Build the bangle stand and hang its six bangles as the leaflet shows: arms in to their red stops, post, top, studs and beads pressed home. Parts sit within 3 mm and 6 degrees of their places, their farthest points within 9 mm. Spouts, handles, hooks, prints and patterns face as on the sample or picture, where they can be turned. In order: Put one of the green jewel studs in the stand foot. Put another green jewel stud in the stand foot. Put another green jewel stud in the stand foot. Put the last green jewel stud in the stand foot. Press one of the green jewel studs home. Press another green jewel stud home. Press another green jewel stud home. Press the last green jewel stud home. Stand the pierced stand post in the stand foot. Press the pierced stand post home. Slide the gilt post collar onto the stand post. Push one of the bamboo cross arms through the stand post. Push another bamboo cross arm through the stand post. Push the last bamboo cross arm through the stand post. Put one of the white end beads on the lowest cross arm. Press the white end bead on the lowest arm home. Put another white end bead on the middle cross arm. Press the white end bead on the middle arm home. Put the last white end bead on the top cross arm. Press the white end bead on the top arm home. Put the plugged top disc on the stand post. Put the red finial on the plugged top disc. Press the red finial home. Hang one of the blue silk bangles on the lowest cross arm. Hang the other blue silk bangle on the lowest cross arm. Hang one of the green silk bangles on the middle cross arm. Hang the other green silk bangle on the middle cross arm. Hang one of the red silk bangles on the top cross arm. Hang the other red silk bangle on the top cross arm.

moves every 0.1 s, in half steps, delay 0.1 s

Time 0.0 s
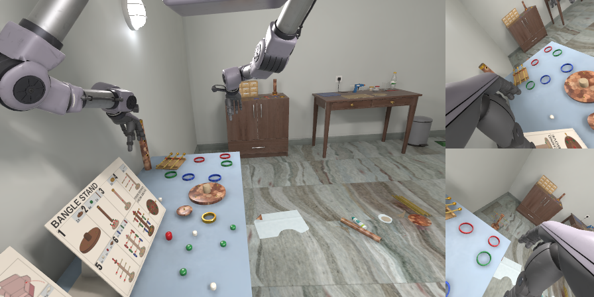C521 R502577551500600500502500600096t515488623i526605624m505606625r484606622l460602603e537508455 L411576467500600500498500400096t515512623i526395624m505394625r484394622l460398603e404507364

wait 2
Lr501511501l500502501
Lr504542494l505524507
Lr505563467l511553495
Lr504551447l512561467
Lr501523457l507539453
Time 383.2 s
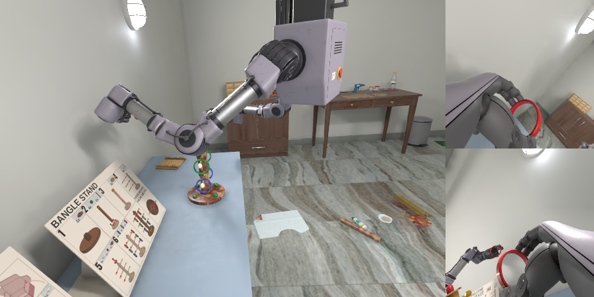C521 R475587582478500402415450519063t516505625i524582626m505583625r488543556l472540550e568579580 L404555495547534581587500450062t515491624i524414625m505413625r488458556l472460551e478565420

B460516569
Rt500512500 B464515564
B470513554
B477510541
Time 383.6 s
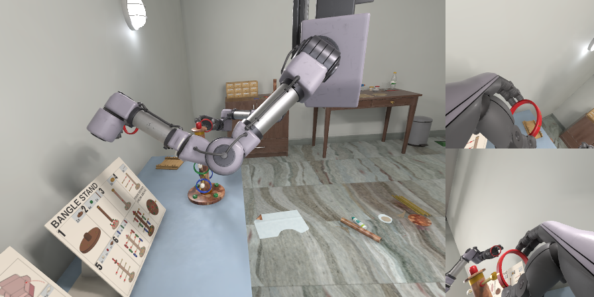C521 R469587547497500400413450503063t515505625i524582626m505583625r488543556l472540550e560579563 L416555448530534589595500468062t515491624i524414625m505413625r488458556l472460551e502565388

B485507527
B493503513
hold
hold
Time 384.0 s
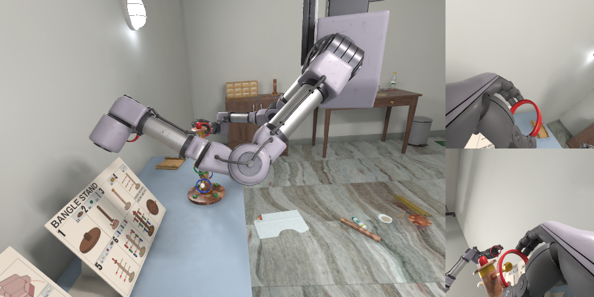C521 R468587538502501400413450498063t515505625i524582626m505583625r488543556l472540550e559579558 L420555436526534590596500473062t515491624i524414625m505413625r488458556l472460551e510565381

hold
hold
L513508505503498503500
L526516515507498506500
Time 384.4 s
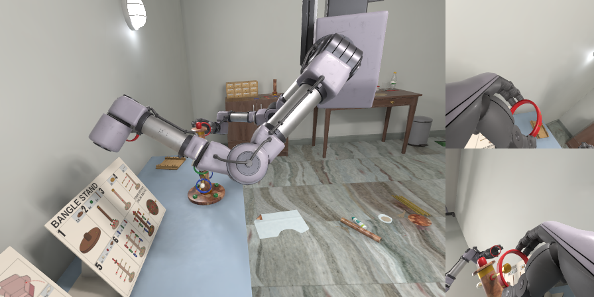C521 R468587539502501400413450498063t515505625i524582626m505583625r488543556l472540550e559579558 L421555437525534591596501473062t515491624i524414625m505413625r488458556l472460551e510566381

L550534525512496512500
L566544533517492519500
L582556539520490522500
L585556542520492522500
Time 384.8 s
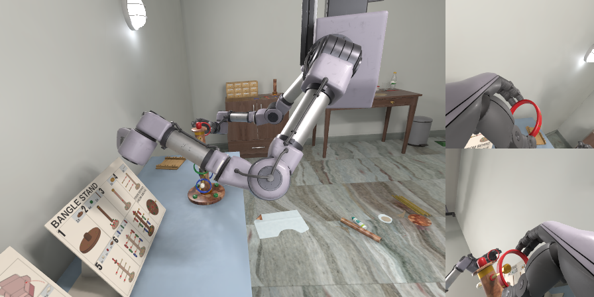C521 R468587538502501400413450498063t515505625i524582626m505583625r488543556l472540550e559579558 L434564444517526595596515478062t515491624i524414625m505413625r488458556l472460551e527577375

L584556545520492522500
L584556545520490522500
L583558543520490522500
L581556544520492522500
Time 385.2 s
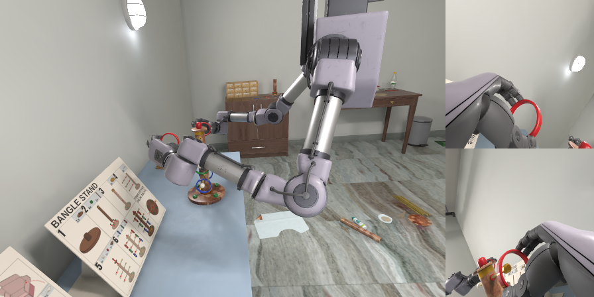C521 R468587539502501400413450498063t515505625i524582626m505583625r488543556l472540550e559579558 L452576454506514599593534489062t515491624i524414625m505413625r488458556l472460551e547587375

L579554543520494522500
L575552540517494521500
Rt499512500 L556538529513494516500
L534522518508498509500
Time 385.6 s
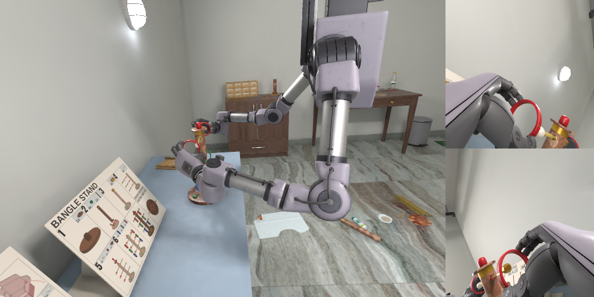C521 R468587539502501400413450498063t515505625i524582626m505583625r488543556l472540550e559579558 L467586462499502600588548500062t515491624i524414625m505413625r488458556l472460551e561592381

L514510507504500505500
hold
Rt502512500
hold
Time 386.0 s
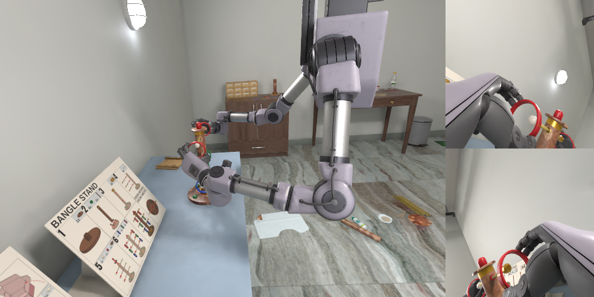C521 R468587538502501400413450498063t514505625i524582626m505583625r488543556l472540550e559579558 L469587463499500600587550501062t515491624i524414625m505413625r488458556l472460551e563593383

hold
hold
L498500501
L499500503
hold
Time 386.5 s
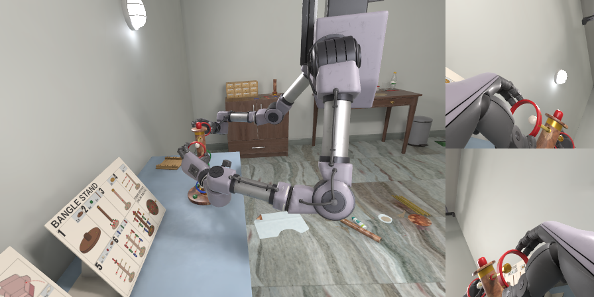C521 R468587538502501400413450498063t514505625i524582626m505583625r488543556l472540550e559579558 L468587463499500600587550501062t515491624i524414625m505413625r488458556l472460551e562593383

hold
hold
R498500496 L500502504
R498500490 L500502511500502500500
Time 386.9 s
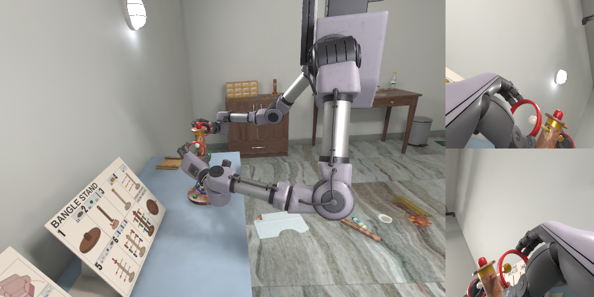C521 R468587538502501400413450498063t515505625i524582626m505583625r488543556l472540550e559579558 L468587464499500600587550501062t515491624i524414625m505413625r488458556l472460551e562593383

R499500477500502500500 L500504526
R500502465 L500504537500502500500
R501504456 L501504548
R499504452 L500504550
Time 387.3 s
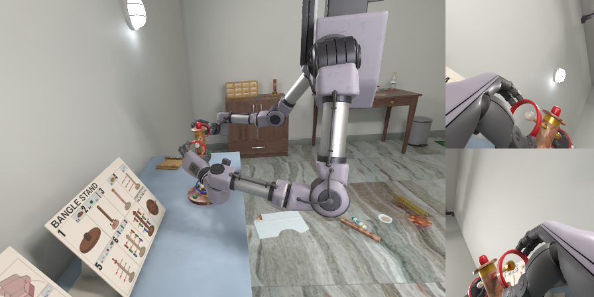C521 R468587531501501400413450499063t515505625i524582626m505583625r488543556l472540550e561583554 L468588471501499600587550500062t515491624i524414625m505413625r488458556l472460551e563596392

R498506455 L500506546
R500508459 L501510539
R500512465 L501512532
R498512470 L499510529
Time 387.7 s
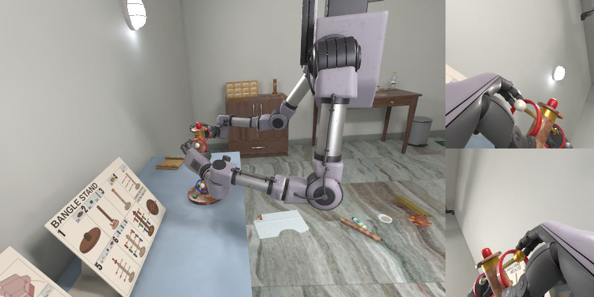C521 R468589523501500400413450499063t515505625i524582626m505583625r488543556l472540550e563586548 L468590480501499600587550500062t515491624i524414625m505413625r488458556l472460551e564598403

R500510480 L499510522
R501510487 L499510513
L502508506
R499504498
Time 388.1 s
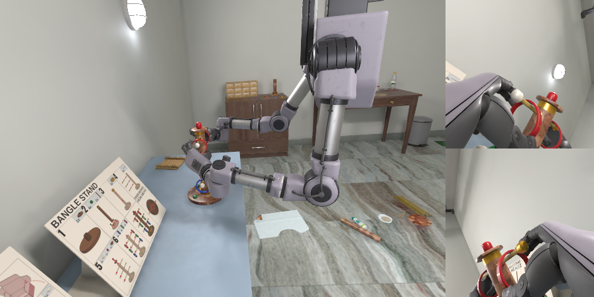C521 R468591519501501400413450499063t515505625i524582626m505583625r488543556l472540550e563587546 L468592483501500600587550500062t515491624i524414625m505413625r488458556l472460551e564599407

L500502500
hold
R500500500
hold
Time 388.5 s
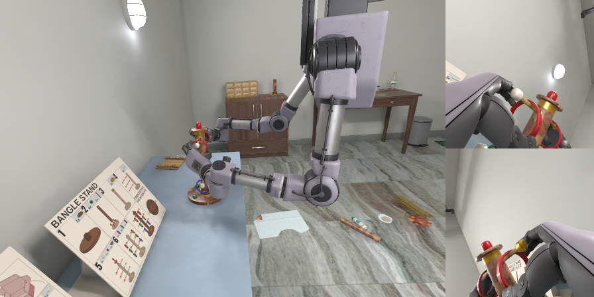C521 R468591519501501400413450499063t515505625i524582626m505583625r488543556l472540550e563587546 L468592483501500600587550500062t515491624i524414625m505413625r488458556l472460551e564599407

hold
hold
hold
R501500502
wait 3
Rt501506500i500497500m500497499 Lt500494500i500503500m500503500
Rt499500500i500499500m500499500 Lt499500500i500501500m500501500
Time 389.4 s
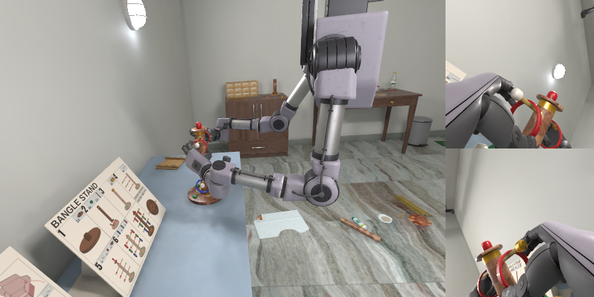C521 R468591520501501400413450499063t515505625i524582626m505583625r488543556l472540550e563587546 L468592483501500600587550500063t515491624i524414625m505413625r488458556l472460551e564599407

Rt500499500i500501500m500501500 Lt500501500i500499500m500499500
hold
Rt500499500i500502500m500501500 Lt500501500i500499500m500499500
Rm500502500 Li500498500m500499500
Rt500496500i500504500m500505500 Lt500505500i501495500m500495500
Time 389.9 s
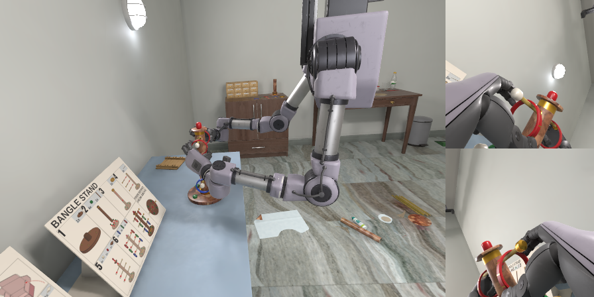C521 R468591520501501400413450499067t514503624i524584626m505585625r488543556l472540550e563587546 L468592483501500600587550500066t515493624i524412625m505411625r488458556l472460551e564599407

Rm500504500 Lt500506500m500495500r500501505l500501504
Rt500498500i501506500m500506500r500498504l500498504 Lt500505500i500498500m500497500l501502505
Rt501501500r500497506l500499504 Lt500502500r500501505l501502506
Rt501502500r500497507l500499504 Lm500501500r500501505l500501504
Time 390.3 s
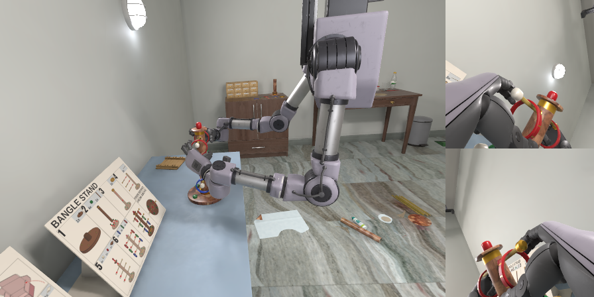C521 R468591520501501400413450499076t514499624i524589626m505591625r488542558l473539552e563587546 L468592483501500600587550500076t515498624i525408625m505407625r488459560l473462555e564599407

Rr500499505l500499505 Lr500501505l500500503
Rt500501500r500500504 Lm500501500
Rl500499504
Rt500498500i500504500m500503500r500500502 L499500498t500503500i500497500m500498500r500500501
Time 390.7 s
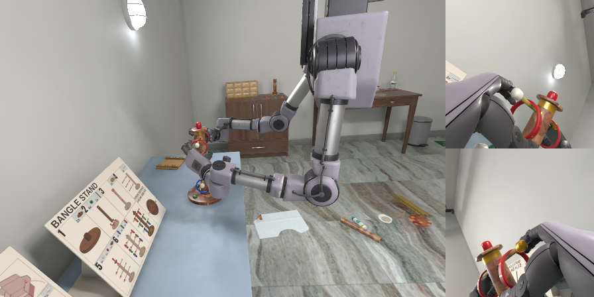C521 R468591520501501400413450499076t515501624i525591626m505592625r489540565l473538558e563587546 L468592483501500600587550500076t515498624i525408625m505408625r489460565l473462559e564599407

R501500502
R500500511t500498500m500502500 L500500489
R500500522 L500500478m500499500
R500500535 L500500463
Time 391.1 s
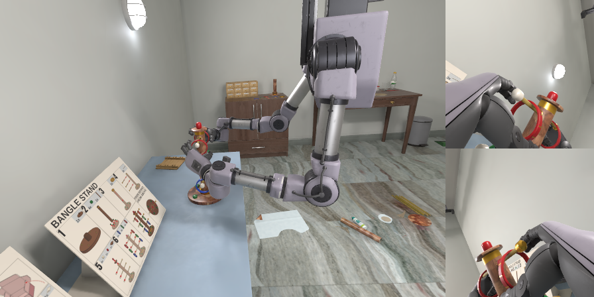C521 R468591521501501400413450499081t515499624i525595626m505595625r489540566l473537559e562586547 L468592482501500600587550500081t515501624i525406625m505406625r489460566l473462559e564599404

R500500550 L500500448
R500498563 L500498437
R500496567 L500494433
R500490572 L500490428
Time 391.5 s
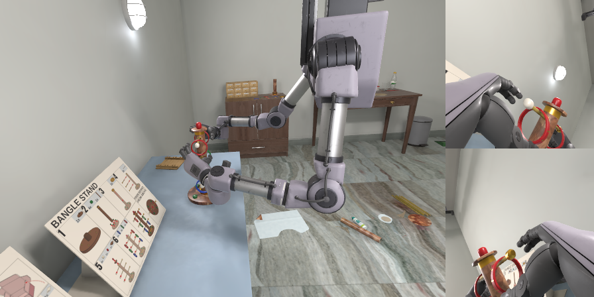C521 R468591533501501400413450499081t515499624i525595626m505595625r489540566l473537559e559581555 L468592470501500600587550499081t515501624i525405625m505406625r489460566l473462559e562595389

R499484570 L500486428
R500484561 L500484437
R500488541 L500488459
R501492523 L500492478
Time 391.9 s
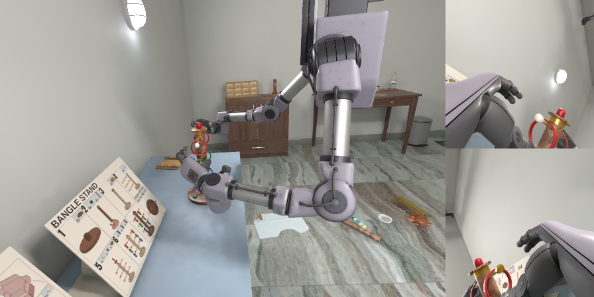C521 R468588546501501400413450499081t515499624i525595626m505595625r489540566l473537559e555574563 L468589456501500600587550499081t515501624i525405625m505406625r489460566l473462559e561589374

L501496491
hold
R500500500
hold
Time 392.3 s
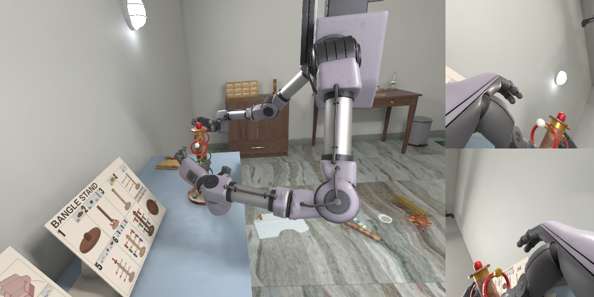C521 R468588548501501400413450499081t515499624i525595626m505595625r489540566l473537559e555573563 L468588454501500600587550500081t515501624i525405625m505406625r489460566l473462559e560588373

R498504490t500498500i500501500m500502500
R498512470
R498520455498500501500
R500522450
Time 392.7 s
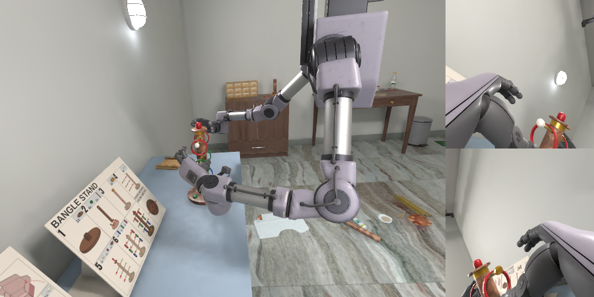C521 R468590543501500400413450499084t515497624i525596626m505596625r489540566l473537559e555576560 L468588454501500600587550500081t515501624i525405625m505406625r489460566l473462559e560588373

R500516463
hold
hold
hold
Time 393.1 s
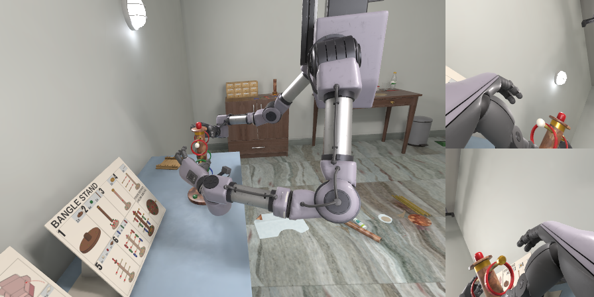C521 R468592538501500400414450499084t515497624i525596626m505597625r489540566l473537559e556578557 L468588454501500600587550500081t515501624i525405625m505406625r489460566l473462559e560588373

R500500500
hold
R500500494
R499500487
R501500478
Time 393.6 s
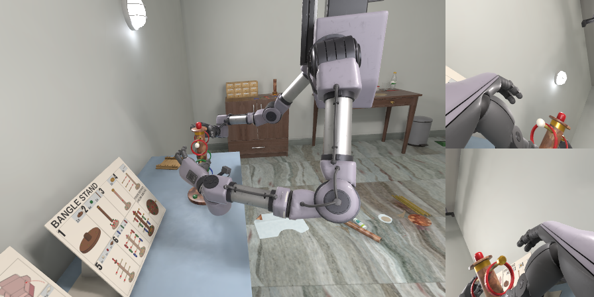C521 R468592537501500400414450499084t515497624i525596626m505597625r489540566l473537559e557579557 L468588454501500600587550500081t515501624i525405625m505406625r489460566l473462559e560588373

R499500468
R501500461
R501500461499500498500
R500502465
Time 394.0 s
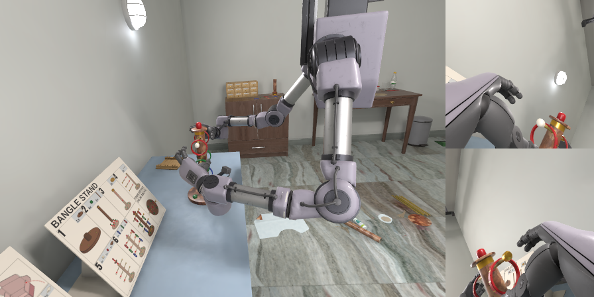C521 R468592529501500400413450499084t515497624i525596626m505597625r489540566l473537559e560583552 L468588454501500600587550500081t515501624i525405625m505406625r489460566l473462559e560588373

R499500468
R499500472
R501500476
R501500478
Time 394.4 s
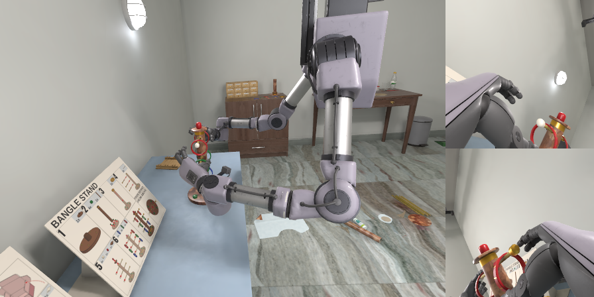C521 R468592523501500400413450499084t515497624i525596626m505597625r489540566l473537559e561585548 L468588454501500600587550500081t515501624i525405625m505406625r489460566l473462559e560588373

R500500480
R498500486
R499500492
R500500496
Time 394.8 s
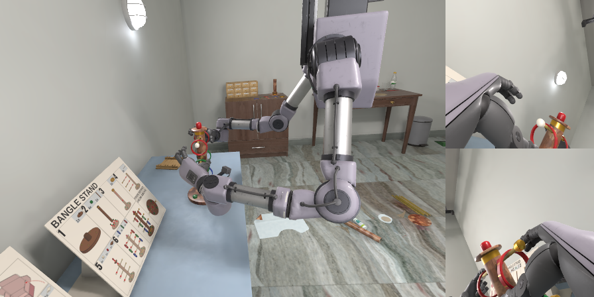C521 R468592520501500400413450499084t515497624i525596626m505597625r489540566l473537559e562586546 L468588454501500600587550500081t515501624i525405625m505406625r489460566l473462559e560588373

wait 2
Rt500502500m500498500
Rt500505500i500497500m500495500
Rt500508500i499493500m500492500
Rt500510500i499490500m500490500
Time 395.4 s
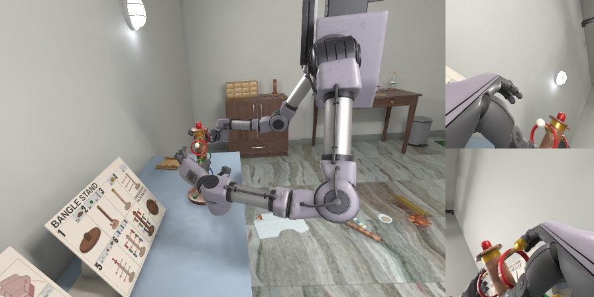C521 R468592520501500400413450499079t515500624i525594626m505593625r489540566l473537559e562587546 L468588454501500600587550500081t515501624i525405625m505406625r489460566l473462559e560588373

Rt500511500i499490500m500489500
Rt500511500i499491500m500489500
Rt500501500i500502500m500499500
Rt500505500i500501499m500499499r500500499l500500499
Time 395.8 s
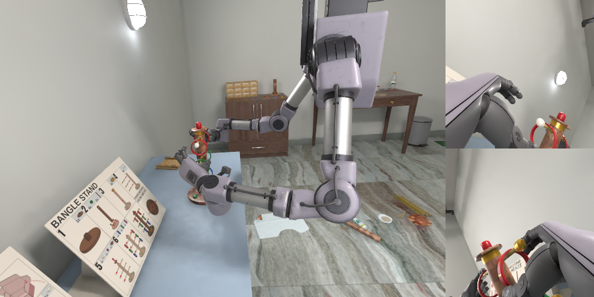C521 R468592520501500400413450499064t515506624i524585626m505585626r489540566l473537559e562587546 L468588454501500600587550500081t515501624i525405625m505406625r489460566l473462559e560588373

Rt501511500i500499500m500497499r500500497l500500497
Rt501512500i500496500m500494499
Rr500500497
Rt500511499i500494500m500492499r500500497l500500498
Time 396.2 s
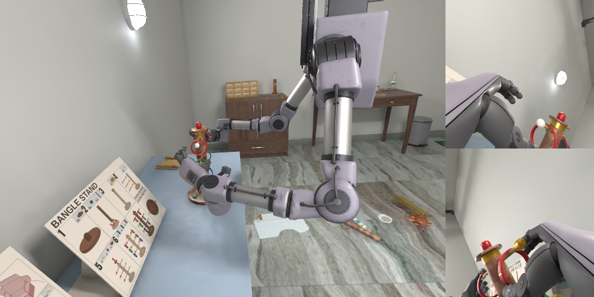C521 R468592520501500400413450499063t515508625i524587626m505586625r489540563l473538557e562586546 L468588454501500600587550500081t515501624i525405625m505406625r489460566l473462559e560588373

Rl500500498
Rr500500497l500500498
Rr500501497l500500498
hold
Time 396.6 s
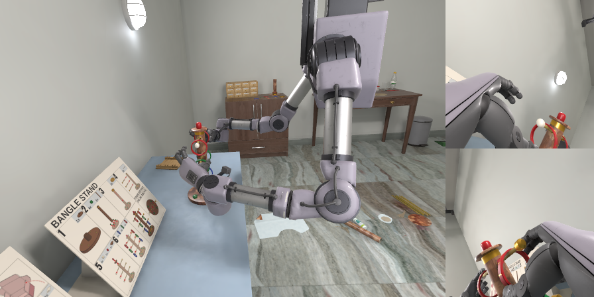C521 R468592520501500400413450499063t515508624i524586626m505586625r489540560l473537555e562586546 L468588454501500600587550500081t515501624i525405625m505406625r489460566l473462559e560588373

R500498500t501512500r500501497l500501498
R500496500
R501496497500498500500
R502496495r500501499l500501499
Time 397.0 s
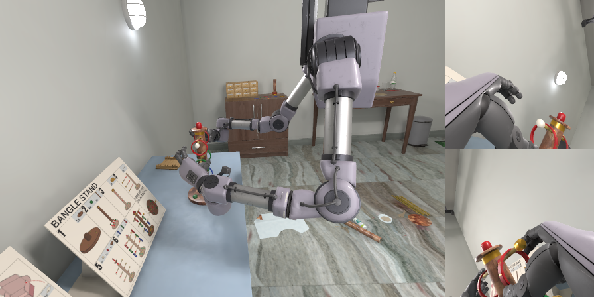C521 R468591520501500400413450499063t515508624i524586626m505586625r488541557l473538552e562587546 L468588454501500600587550500081t515501624i525405625m505406625r489460566l473462559e560588373

R502498495
R500502496
R499504498
R499504498r500501500l500501499
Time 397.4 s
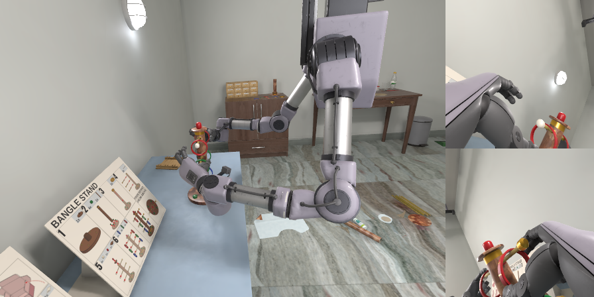C521 R468591519502500400413450499063t515508624i524586626m505586625r488542556l472539552e562587545 L468588454501500600587550500081t515501624i525405625m505406625r489460566l473462559e560588373

hold
hold
hold
Rt501506500i500498500m500496500
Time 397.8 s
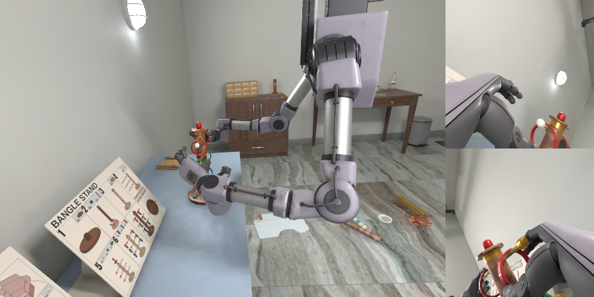C521 R468592518502500400413450499063t515508624i524586626m505586625r488543556l472540551e562587545 L468588454501500600587550500081t515501624i525405625m505406625r489460566l473462559e560588373

Rt499500500i500499500m500499500
Rt500499500i500501500m500501500
Ri500501500
Rt501500500i500502500m500501500
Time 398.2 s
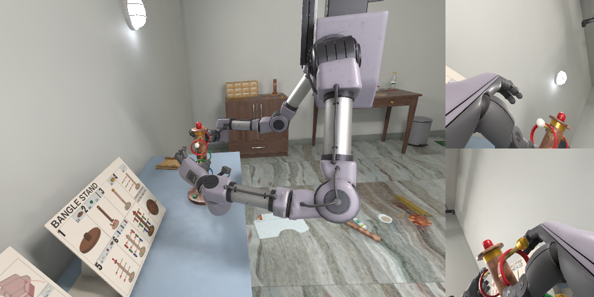C521 R468592518502500400413450499066t515506624i524587626m505587625r488543556l472540551e562587545 L468588454501500600587550500081t515501624i525405625m505406625r489460566l473462559e560588373

Rt500499500m500502500
Rt500496500i500504500m500505500
Rm500504500
Rr500498504l500499503
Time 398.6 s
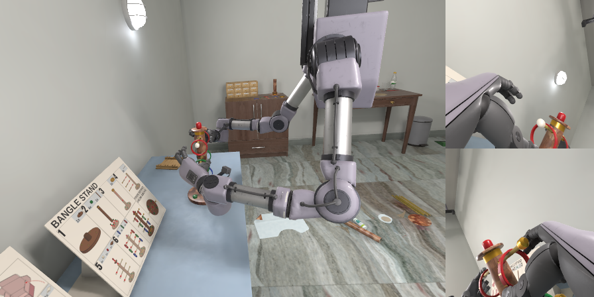C521 R468592518502500400413450499073t515503624i524590626m505591625r488543556l472540551e562587545 L468588454501500600587550500081t515501624i525405625m505406625r489460566l473462559e560588373

Rr500497506l500499504
R501500502t500496500i500503500m500503500r500497507l500499504
R500500504i500504500r500499505l500499505
R500500511r500500504
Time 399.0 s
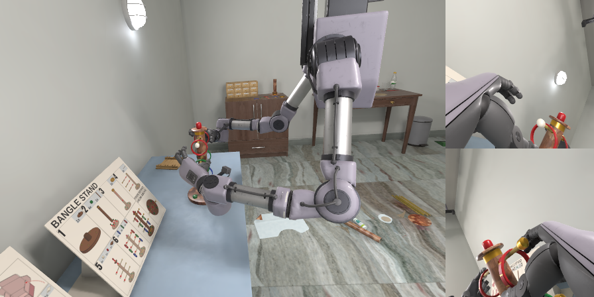C521 R468592519502500400413450499079t515499624i525593626m505594625r489540563l473539556e562587545 L468588454501500600587550500081t515501624i525405625m505406625r489460566l473462559e560588373

R500500522l500499504
R500500537
R500500552r500500501
R500498563
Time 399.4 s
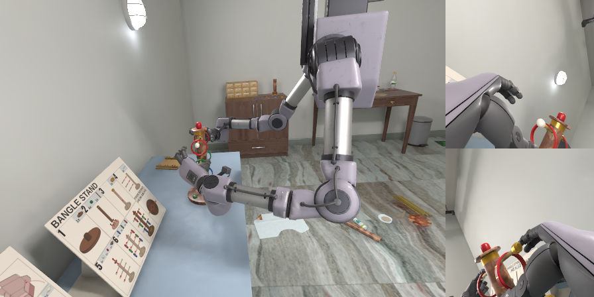C521 R468592526502500400413450499081t515498624i525595626m505594625r489540566l473538559e561584550 L468588454501500600587550500081t515501624i525405625m505406625r489460566l473462559e560588373

R499496570
R500490572
R500484572
R500484561
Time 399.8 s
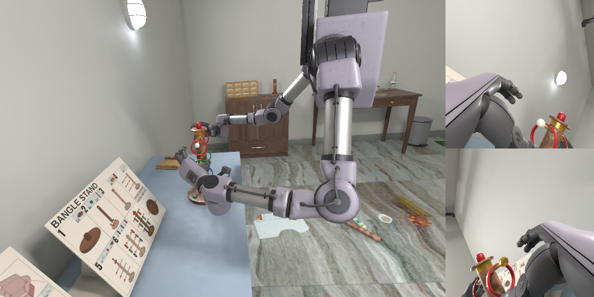C521 R468590541502500400413450499081t515498624i525595626m505594625r489540566l473538559e556577559 L468588454501500600587550500081t515501624i525405625m505406625r489460566l473462559e560588373

R499488544
R501492523
hold
hold
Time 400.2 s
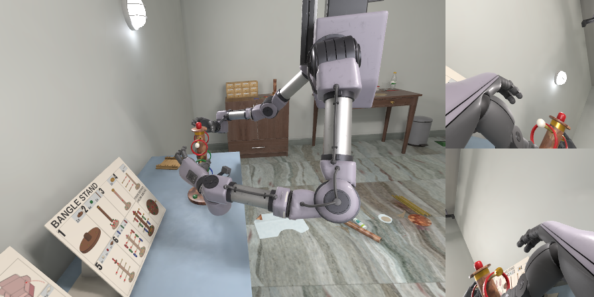C521 R468588548502500400413450499081t515498624i525595626m505594625r489540566l473538559e554573563 L468588454501500600587550500081t515501624i525405625m505406625r489460566l473462559e560588373

hold
hold
hold
hold
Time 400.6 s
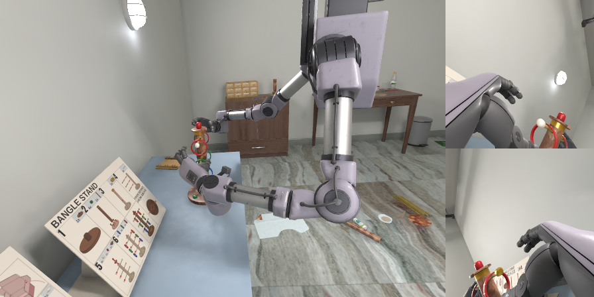C521 R468588548502500400413450499081t515498624i525595626m505594625r489540566l473538559e554573563 L468588454501500600587550500081t515501624i525405625m505406625r489460566l473462559e560588373

hold
hold
hold
hold
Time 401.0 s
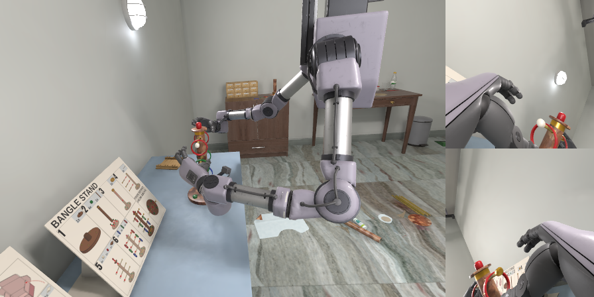C521 R468588548502500400413450499081t515498624i525595626m505594625r489540566l473538559e554573563 L468588454501500600587550500081t515501624i525405625m505406625r489460566l473462559e560588373

done
